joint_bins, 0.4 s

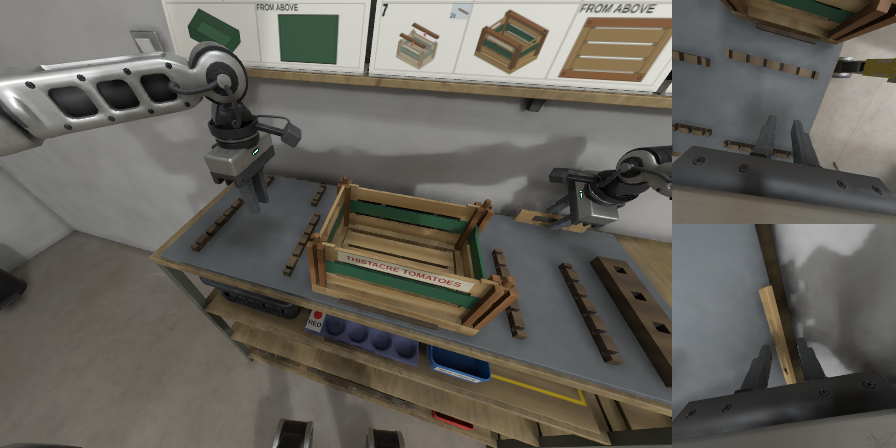R joints 86 61 -99 62 -92 56 -74, 576 -508 44, 39 -9 -92, 89 -20 40, 36. L joints 101 44 -93 101 -82 93 -45, 446 183 153, 0 0 -100, -98 21 0, 22. Torso joints 409. Base. Camera 122 7 425, 71 6 -70, 8 -100 0

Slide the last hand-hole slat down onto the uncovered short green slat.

128 128 128 128 126 128 129 13 128 128 128 128 128 128 128 51 128 128 128 128
